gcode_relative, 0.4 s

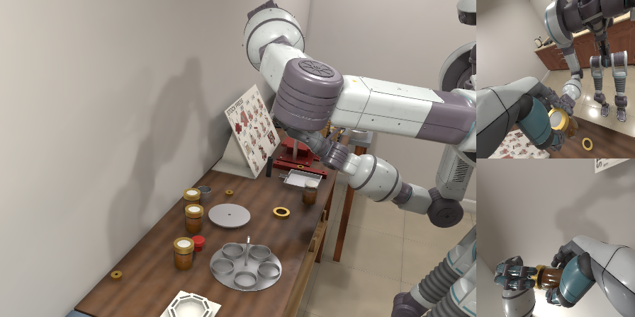R 552 -11 391, 8 70 71, 99 -11 0, 52, tips 21 21 153, 34 92 154, 10 95 154. L 554 -2 452, -1 -1 -100, 68 73 -1, 49, tips 19 -22 153, 34 -91 155, 8 -92 155. Base. Camera 307 1305 862, 27 -86 -43, -94 -33 7

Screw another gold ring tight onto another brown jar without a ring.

T1 G91 G1 X-1.9 Y-15.1 Z-16.1 A0.0 B0.0 C0.0 S62.6
T1 M100 (thumb) 0.1 -7.9 0.1
T1 M100 (index) 0.3 8.5 0.0
T1 M100 (middle) 0.2 8.4 0.2
T2 G91 G1 X0.0 Y0.0 Z0.0 A0.0 B0.0 C0.0 S34.2
T2 M100 (middle) 0.7 0.5 -0.9
